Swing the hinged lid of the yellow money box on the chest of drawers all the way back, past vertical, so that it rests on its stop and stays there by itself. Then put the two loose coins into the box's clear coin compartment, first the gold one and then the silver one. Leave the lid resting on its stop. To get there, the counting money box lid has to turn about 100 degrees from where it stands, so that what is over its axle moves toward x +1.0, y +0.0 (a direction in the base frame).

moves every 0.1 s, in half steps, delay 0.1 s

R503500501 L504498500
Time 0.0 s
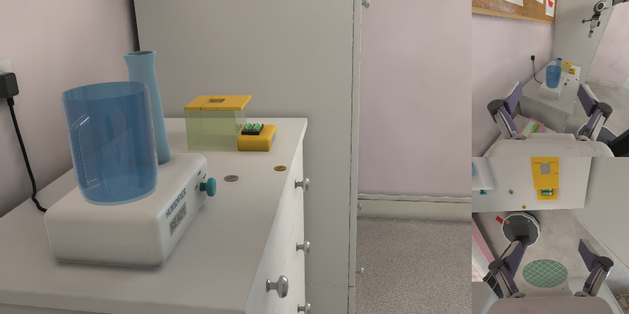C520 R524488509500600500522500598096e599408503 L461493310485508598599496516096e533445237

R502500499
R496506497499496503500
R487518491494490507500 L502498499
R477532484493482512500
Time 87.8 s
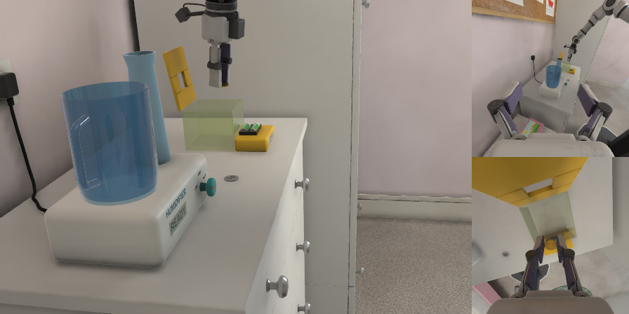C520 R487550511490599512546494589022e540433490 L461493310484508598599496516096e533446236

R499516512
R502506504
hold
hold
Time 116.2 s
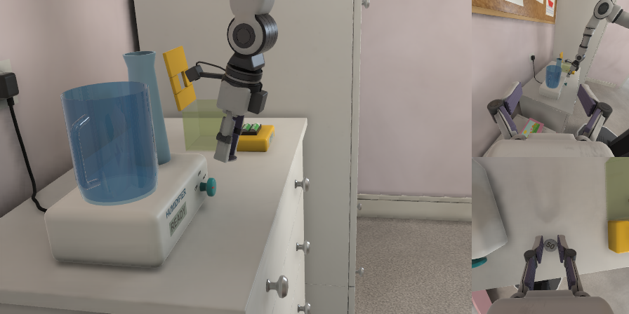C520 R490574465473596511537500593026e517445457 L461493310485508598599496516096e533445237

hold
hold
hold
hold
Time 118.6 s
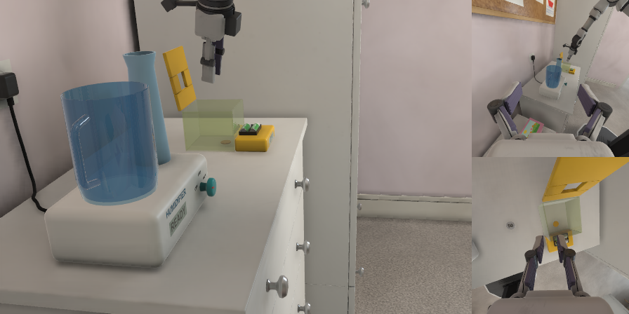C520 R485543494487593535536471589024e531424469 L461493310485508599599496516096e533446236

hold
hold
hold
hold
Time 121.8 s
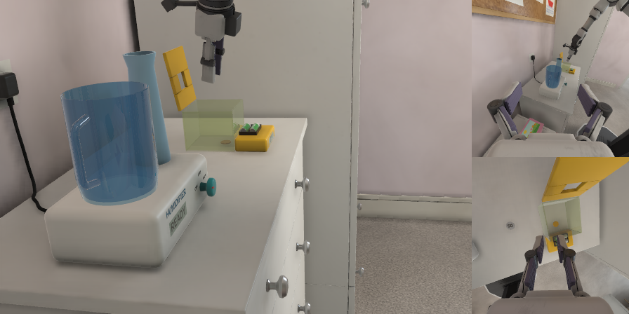C520 R485543494487593535536471589024e532424469 L461493310485508599599496516096e533445237

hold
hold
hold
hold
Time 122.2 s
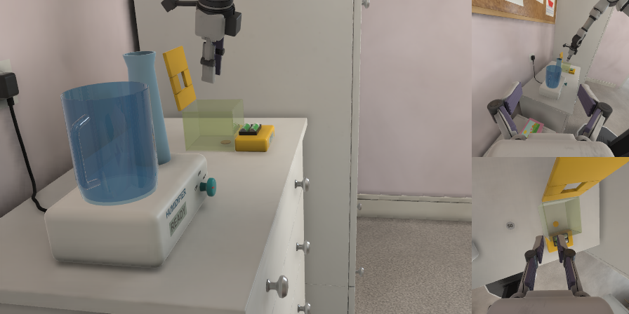C520 R485543494487593535536471589024e532424469 L461493310485508599599496516096e533445237

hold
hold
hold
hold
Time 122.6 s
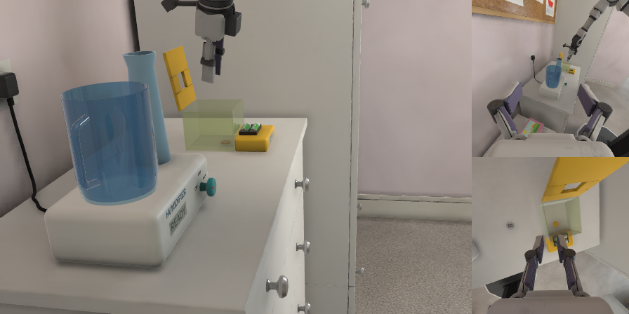C520 R485543494487593535536471589024e532424469 L461493310485508599599496516096e533445237

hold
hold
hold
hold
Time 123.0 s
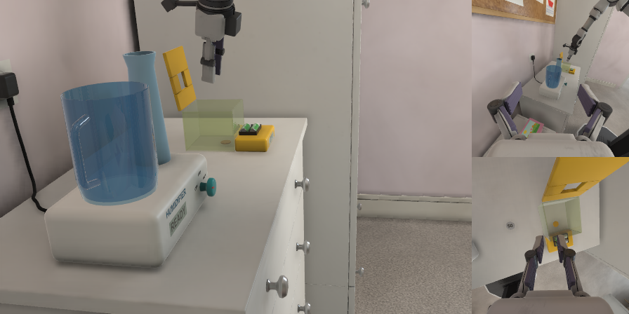C520 R485543494487593535536471589024e532424469 L461493310485508599599496516096e533445237

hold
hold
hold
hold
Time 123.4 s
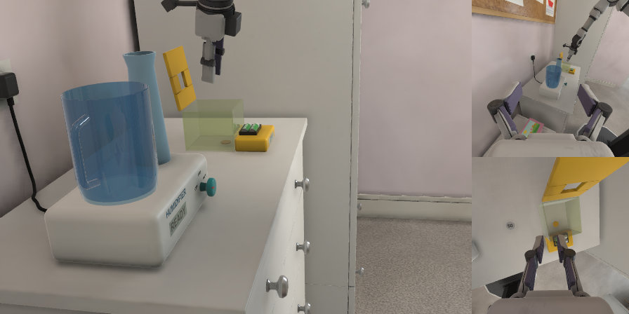C520 R485543494487593535536471589024e532424469 L461493310485508599599496516096e533445237

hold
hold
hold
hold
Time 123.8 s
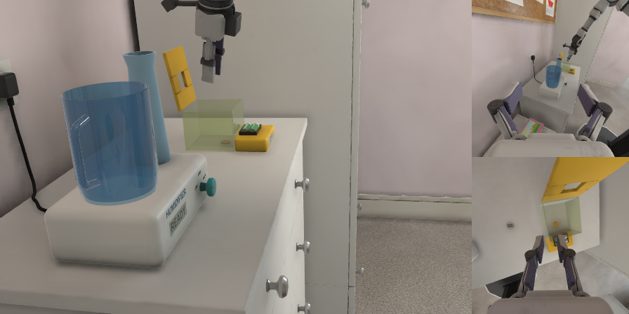C520 R485543494487593535536471589024e532424469 L461493310485508599599496516096e533445237

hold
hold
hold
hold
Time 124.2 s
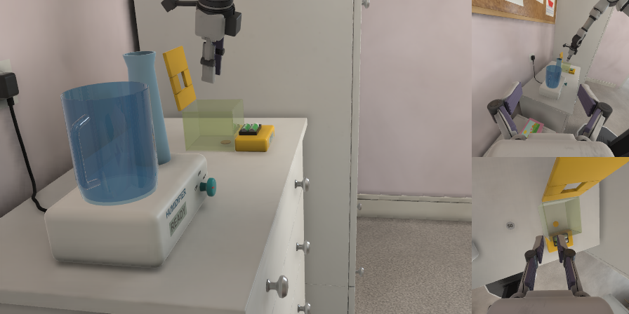C520 R485543494487593535536471589024e532424469 L461493310485508599599496516096e533445237

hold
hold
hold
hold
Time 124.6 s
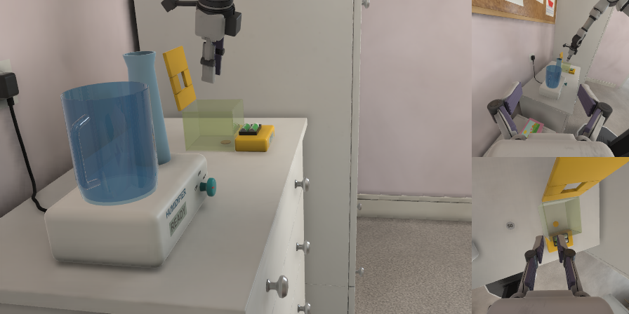C520 R485543494487593535536471589024e532424469 L461493310485508599599496516096e533445237

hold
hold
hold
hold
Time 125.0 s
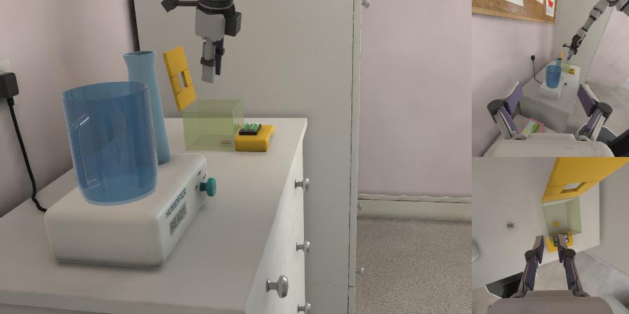C520 R485543494487593535536471589024e532424469 L461493310485508599599496516096e533445237

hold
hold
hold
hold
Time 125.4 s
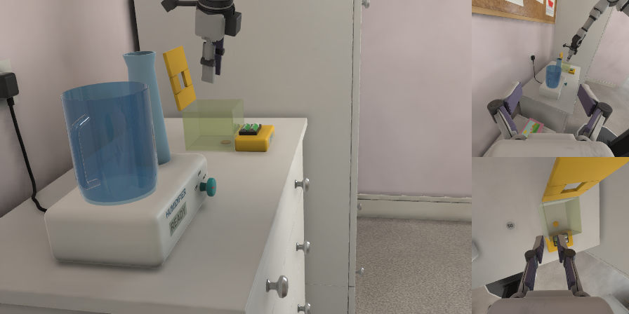C520 R485543494487593535536471589024e532424469 L461493310485508599599496516096e533445237

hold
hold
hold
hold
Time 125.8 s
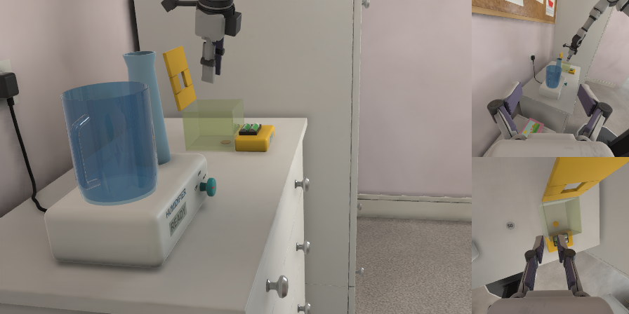C520 R485543494487593535536471589024e532424469 L461493310485508599599496516096e533445237

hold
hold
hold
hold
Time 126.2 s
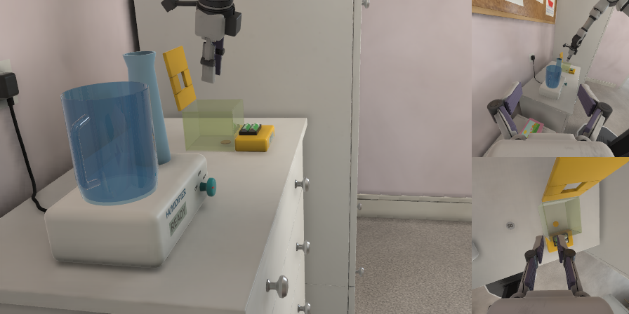C520 R485543494487593535536471589024e532424469 L461493310485508599599496516096e533445237

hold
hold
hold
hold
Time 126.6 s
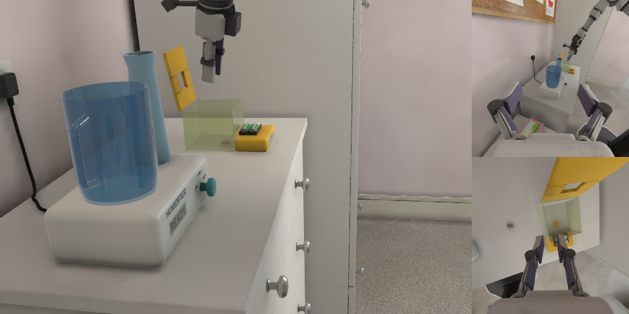C520 R485543494487593535536471589024e532424469 L461493310485508599599496516096e533445237

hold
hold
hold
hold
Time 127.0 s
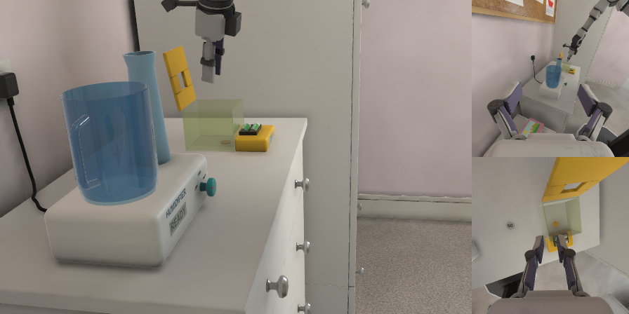C520 R485543494487593535536471589024e532424469 L461493310485508599599496516096e533445237

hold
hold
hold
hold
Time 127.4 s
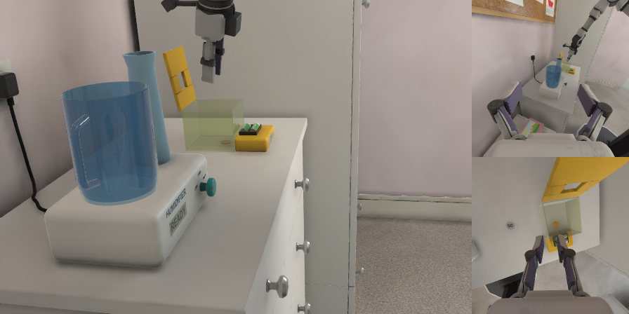C520 R485543494487593535536471589024e532424469 L461493310485508599599496516096e533445237

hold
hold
R501500502
R493500503500500504500
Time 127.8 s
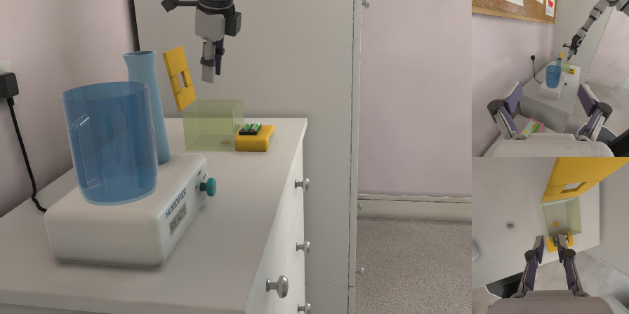C520 R485543494487593535536471589024e532424469 L461493310485508599599496516096e533445237

R481502502500498509500
R470504501501496515500
R459504497499494521500
R449506491495494522500
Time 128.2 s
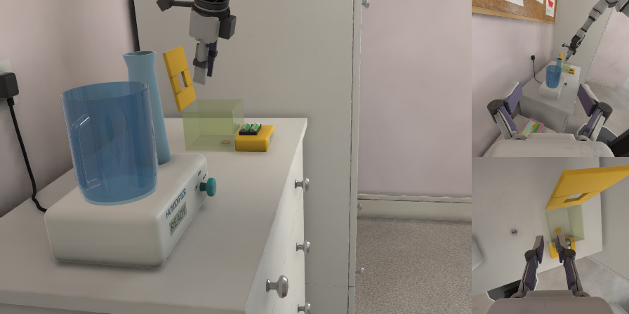C520 R479543495479591535536474589024e531425469 L461493310485508598599496516096e533446237

R444508484491492524500
R442512474489490523500
R444516465483488521500
R451520457479488516500
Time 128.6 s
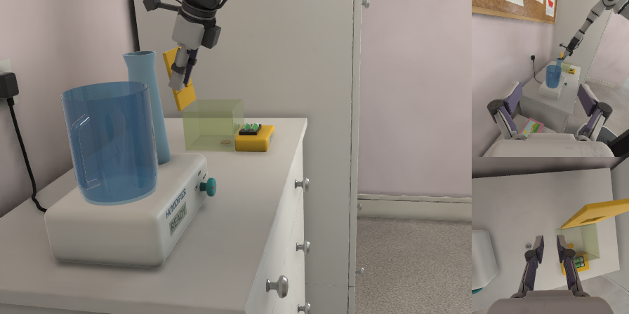C520 R468545490464589528534485593024e528429468 L461493310485508598599496516096e533446236

R463524449475488512500
R478530448473488504500
R494536450476488496500
R507538455479490488500
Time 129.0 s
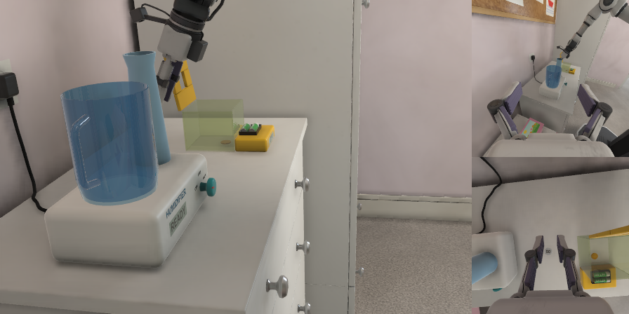C520 R460551480458590510527502596024e524434466 L461493310485508598599496516096e533446236

R520540462482492480500 Le490494507
R527538477486496476500
R539540488493498470500
R537528498499500474500
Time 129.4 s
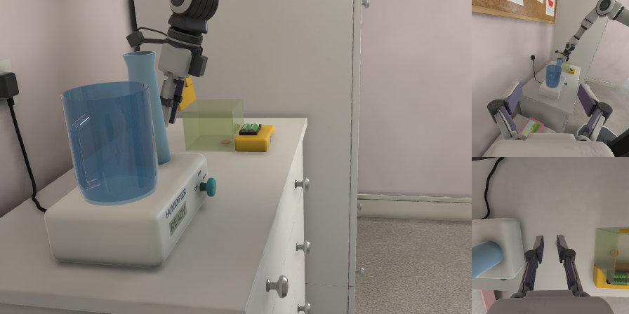C520 R464559473470595498524509597024e521440465 L461494310485508598599496516096e533446237

R536528505502502477500
R531522510506502480500
R523514511506502484500
R518510509506502489500
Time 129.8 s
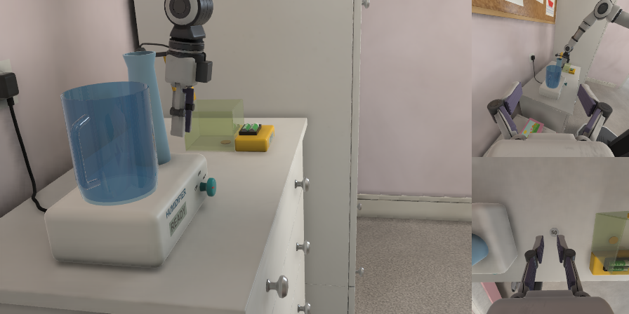C520 R470565474486599500525503597024e520444464 L461493310485508598599496516096e533445236

R511506506504502494500
hold
hold
hold
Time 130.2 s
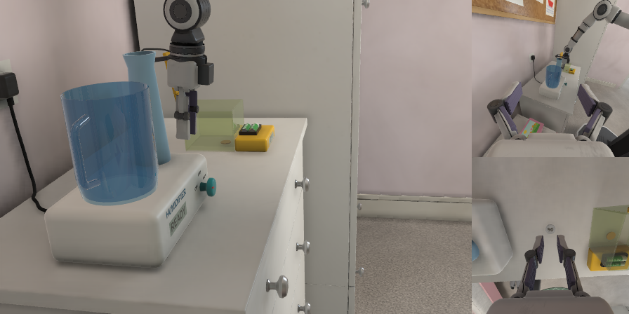C520 R472566475490599502527500596024e519445464 L461493310485508598599496516096e533445236

hold
hold
hold
hold
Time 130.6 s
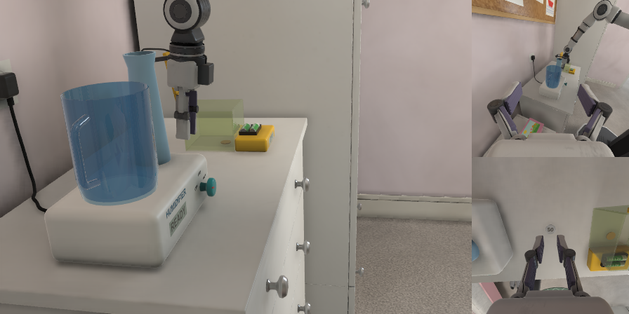C520 R472566475490599502527500596024e519445464 L461493310485508598599496516096e533445236

hold
hold
hold
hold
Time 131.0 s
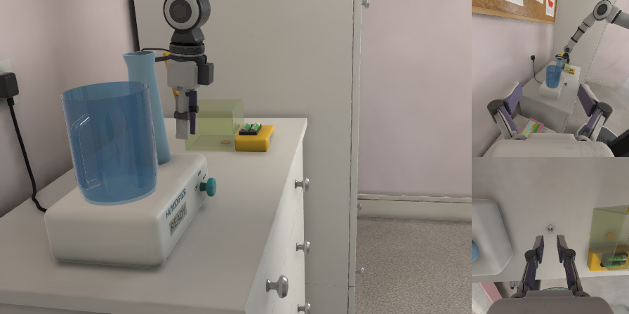C520 R472566475490599502527500596024e519445464 L461493310485508598599496516096e533445236

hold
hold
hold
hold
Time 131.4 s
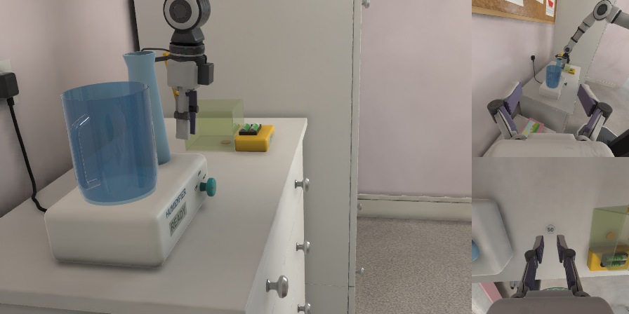C520 R472566475490599502527500596024e519445464 L461493310485508598599496516096e533445236

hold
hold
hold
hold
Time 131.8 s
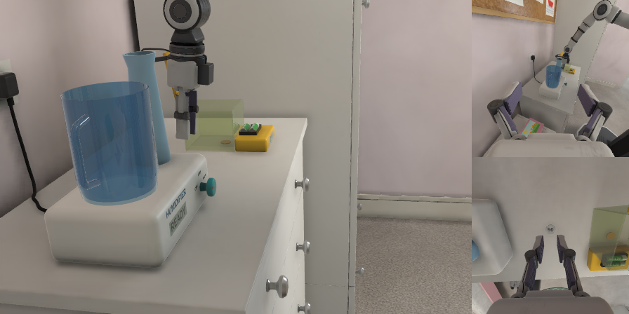C520 R472566475490599502527500596024e519445464 L461493310485508598599496516096e533445236

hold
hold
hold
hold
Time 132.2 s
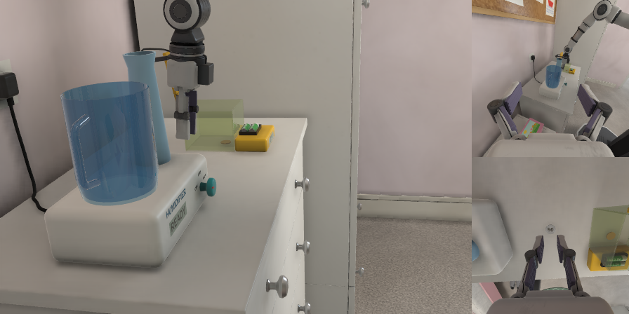C520 R472566475490599502527500596024e519445464 L461493310485508598599496516096e533445236

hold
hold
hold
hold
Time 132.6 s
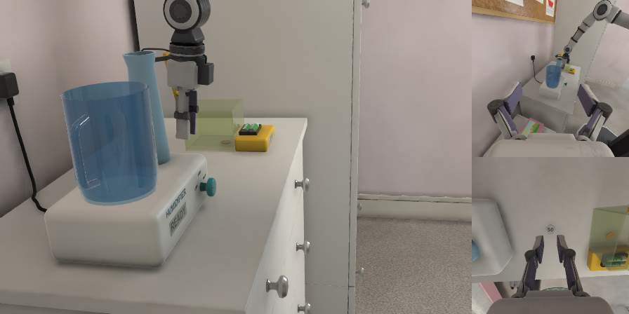C520 R472566475490599502527500596024e519445464 L461493310485508598599496516096e533445236

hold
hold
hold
R501510502500500500519
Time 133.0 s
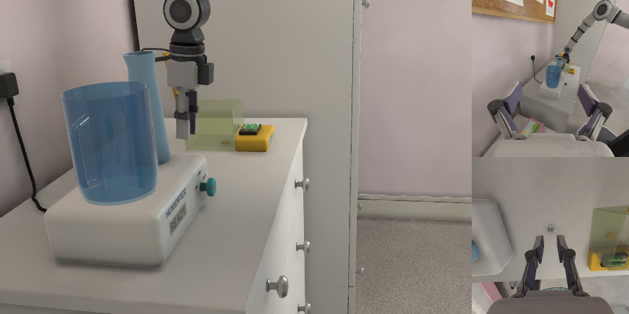C520 R472566475490599502527500596024e519445464 L461493310485508598599496516096e533445236

R499526503
R497546504
R495558504
R497558504
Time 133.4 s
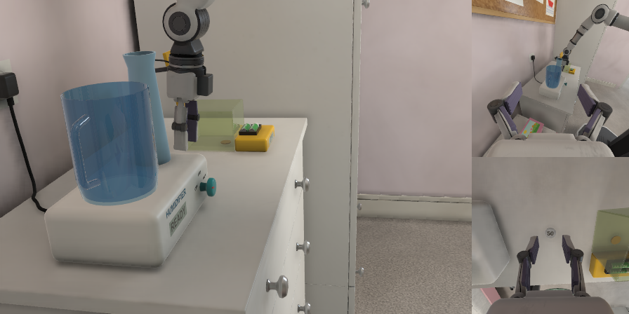C520 R471573475490599502526500596043e517450464 L461493310485508598599496516096e533445236

R499552503
R501538502
R503526501
R503512501
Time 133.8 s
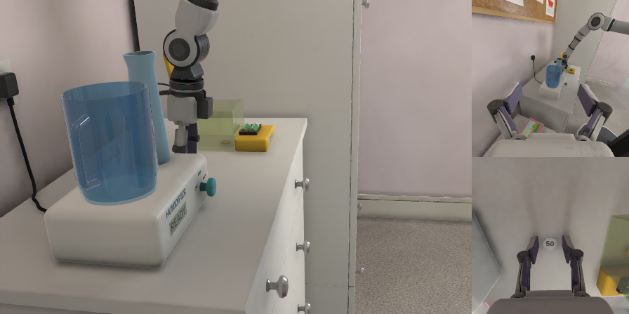C520 R470582476490599503527500596043e515460464 L461493310485508598599496516096e533445236

hold
hold
R503502501500500500490
R503502501500500500490
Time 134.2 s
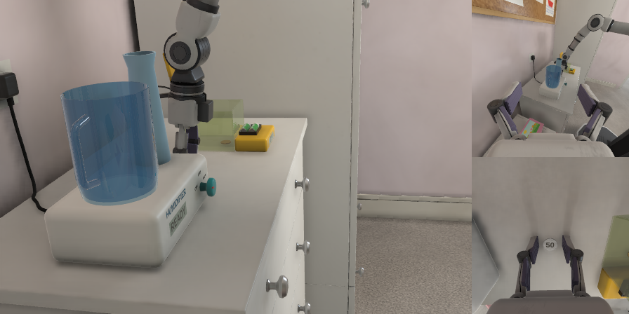C520 R470583476490599503526500596043e515462464 L461493310485508599599496516096e533445237

R503502501500500500491
hold
hold
hold
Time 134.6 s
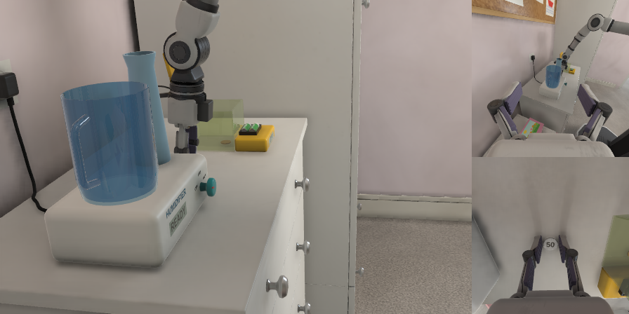C520 R470583475490599503526500596030e515461464 L461493310485508599599496516096e533445237

R502504504500500500495
hold
hold
hold
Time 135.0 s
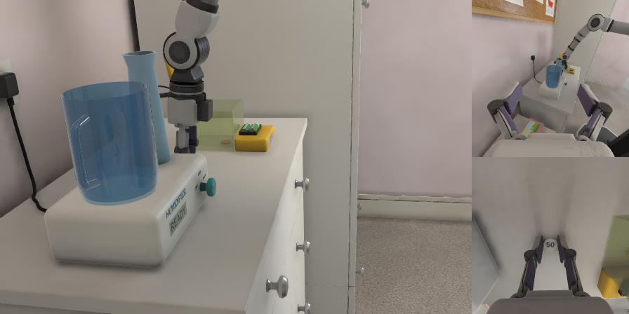C520 R470583475490600503526500596026e515462464 L461493310485508599599496516096e533445237

hold
hold
hold
hold
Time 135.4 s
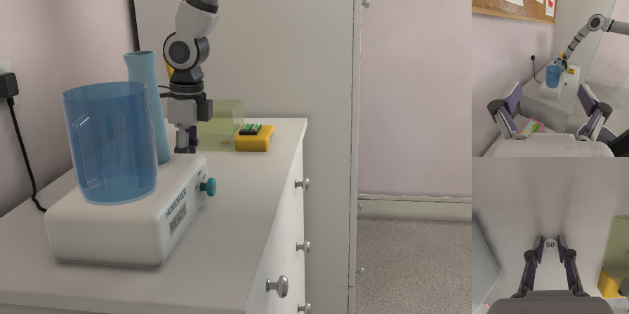C520 R470583475490600503526500596026e515462464 L461493310485508599599496516096e533445237

hold
hold
hold
hold
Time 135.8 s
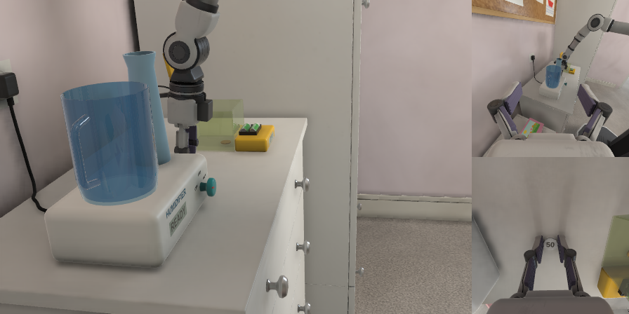C520 R470583476490600503526500596026e515462464 L461493310485508599599496516096e533445237

hold
hold
hold
hold
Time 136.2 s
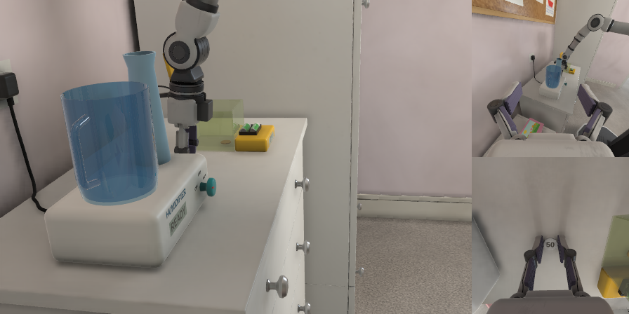C520 R470583476490600503526500596026e515462464 L461493310485508599599496516096e533445237

hold
R503500501
R503488501
R503470501
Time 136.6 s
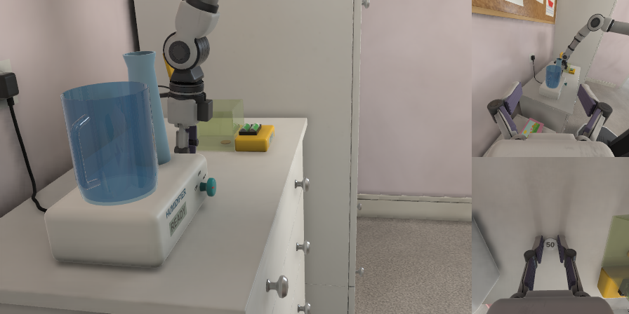C520 R470583476490600503526500596026e515462464 L461493310485508598599496516096e533445237

R503442505503496501500
R506420508503490501500
R506402513503486501500
R508394521503486501500
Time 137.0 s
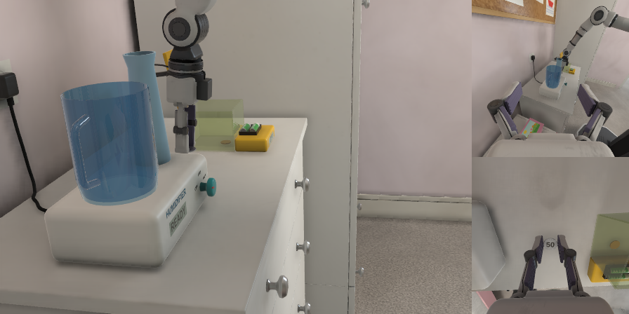C520 R470571477489599504522499597026e517452464 L461493310485508599599496516096e533446236

R511400537501490502500
R516412557499494503500
R522432580497500504500
R528454597495504504500
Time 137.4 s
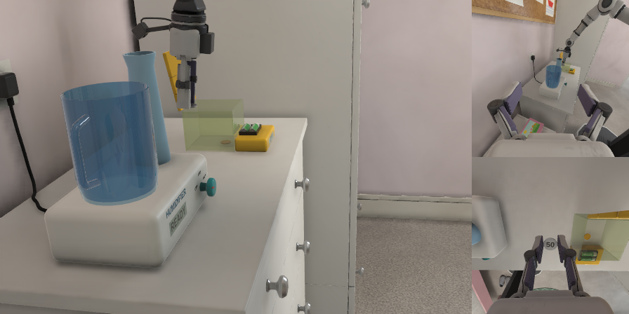C520 R472551485487599503516499599026e525436470 L461493310485508599599496516096e533445237

R531476605495506504500
R530492607497508504500
R526512594
R522528576504504498500
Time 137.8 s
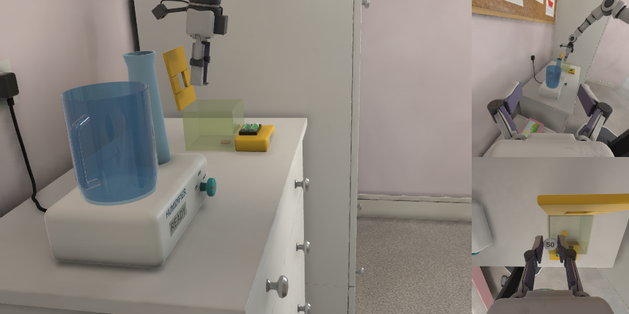C520 R478547506484599500520503598026e536434487 L461493310485508598599496516096e533445236

R516532552505504496500
R510528531505502496500
R505516515
R504506505
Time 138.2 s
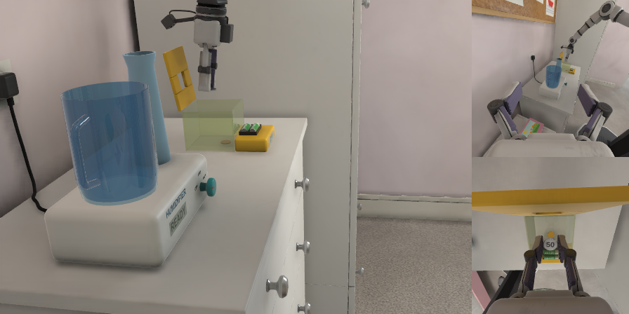C520 R480553515486599502521501598026e538440493 L461493310485508598599496516096e533445237

hold
hold
hold
hold
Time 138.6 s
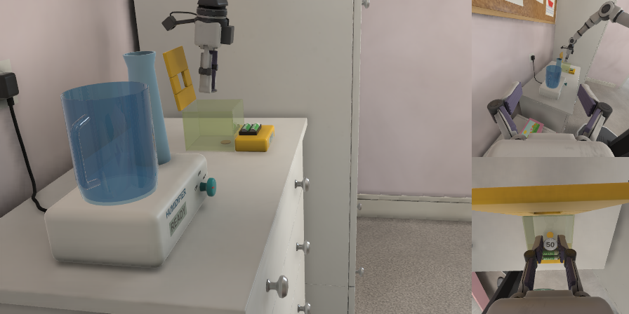C520 R481553515486599503521500598026e538441494 L461493310485508599599496516096e533445237

hold
hold
hold
hold
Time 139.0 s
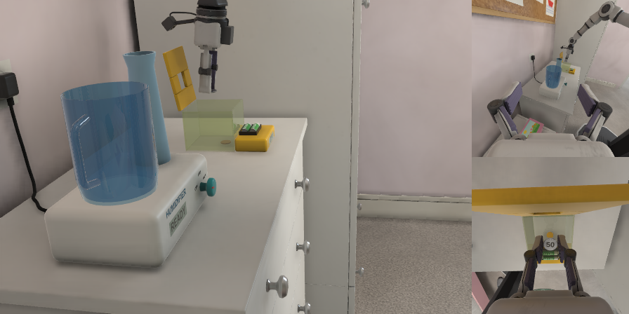C520 R480553515486599503521500598026e538441494 L461493310485508599599496516096e533445237

hold
hold
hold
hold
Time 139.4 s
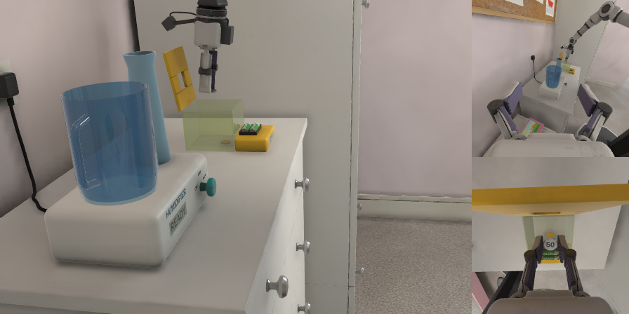C520 R480553515486599503521500598026e538441494 L461493310485508598599496516096e533445237

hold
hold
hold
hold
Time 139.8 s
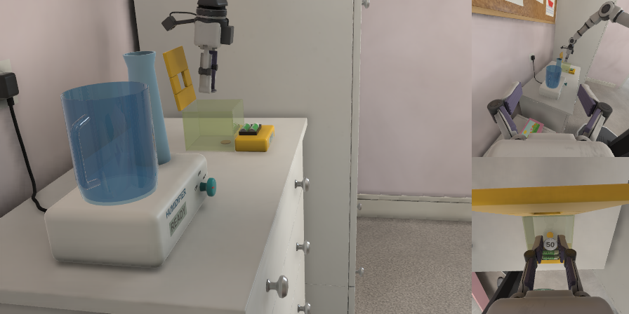C520 R480553515486599503521500598026e538441494 L461493310485508598599496516096e533445237

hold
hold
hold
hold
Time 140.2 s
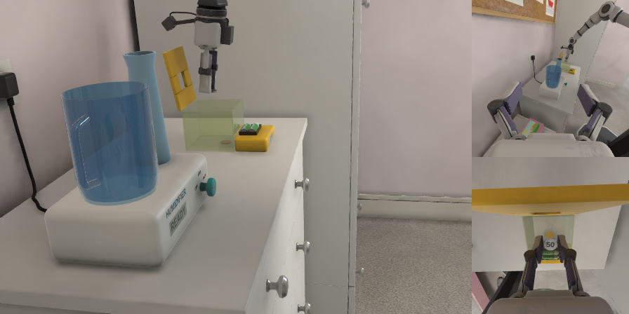C520 R480553515486599503521500598026e538441494 L461493310485508598599496516096e533445237

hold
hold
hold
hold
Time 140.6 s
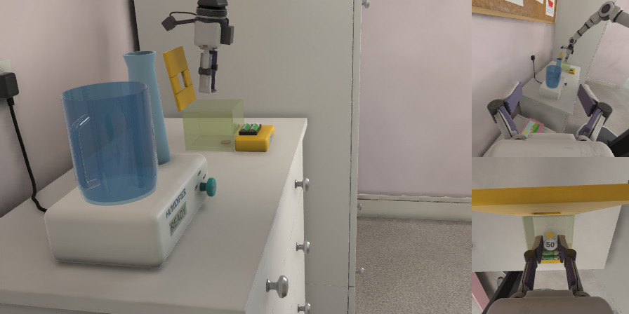C520 R480553515486599503521500598026e538441494 L461493310485508598599496516096e533445237

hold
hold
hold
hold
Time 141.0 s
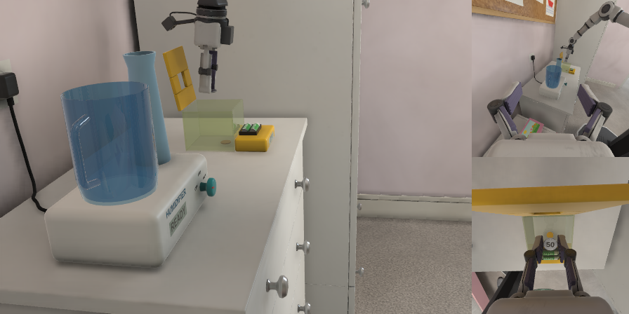C520 R480553515486599503521500598026e538441494 L461493310485508598599496516096e533445237

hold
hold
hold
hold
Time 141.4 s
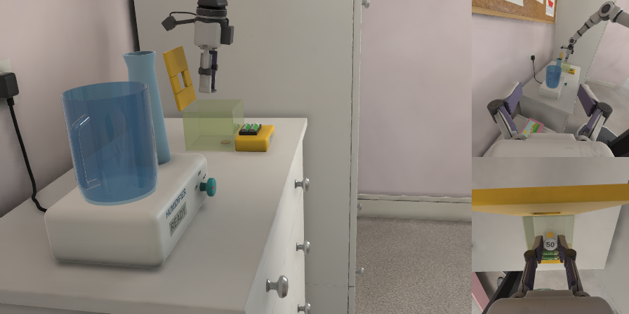C520 R480553515486599503521500598026e538441494 L461493310485508598599496516096e533445237

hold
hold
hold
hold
